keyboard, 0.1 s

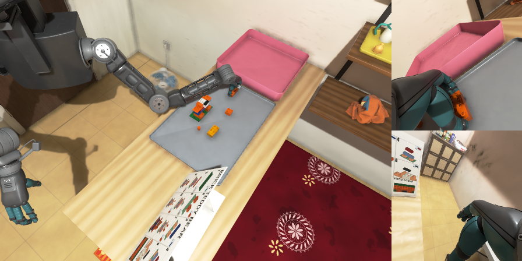R -470 770 220, 0 100 0, 21 0 -98, 96, tips 15 -12 123, 21 106 124, 4 106 125, -13 107 122. L 268 977 924, 1 100 1, -61 1 -79, 58, tips 15 -11 124, 23 -84 125, 6 -84 125, -10 -43 55. Base. Camera 1781, 5 83 55, 100 -5 0

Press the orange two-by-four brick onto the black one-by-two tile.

L> r4 x15
